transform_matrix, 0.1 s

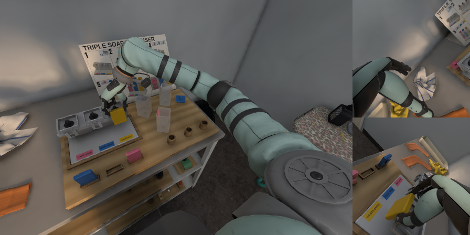R 525 -62 1008, 0 0 -100, -1 100 0, 28, tips 13 12 104, 13 67 105, 5 38 53. L 498 263 1241, 0 0 -100, -100 0 0, 81, tips 13 10 103, 18 -89 104, 3 -90 105. Base. Head -31 41. Camera 130 -43 1369, 55 -39 -74, -51 -86 7
right matrix: -1.000 -0.006 -0.001 0.525 -0.006 1.000 -0.001 -0.062 0.001 -0.001 -1.000 1.008; gripper: 0.028; thumb: 0.013 0.012 0.104; index: 0.013 0.067 0.105; middle: 0.005 0.038 0.053
left matrix: 0.001 -1.000 -0.001 0.498 -1.000 -0.001 0.001 0.263 -0.001 0.001 -1.000 1.241; gripper: 0.081; thumb: 0.013 0.010 0.103; index: 0.018 -0.089 0.104; middle: 0.003 -0.090 0.105
base: 0.000 0.000 0.000
head: -0.541 0.724

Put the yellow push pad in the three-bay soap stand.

right matrix: -1.000 -0.006 0.000 0.525 -0.006 1.000 -0.001 -0.062 0.000 -0.001 -1.000 1.004; gripper: 0.012; thumb: 0.014 0.029 0.101; index: 0.015 0.050 0.102; middle: 0.005 0.037 0.053
left matrix: 0.001 -1.000 0.000 0.498 -1.000 -0.001 0.003 0.263 -0.003 0.000 -1.000 1.241
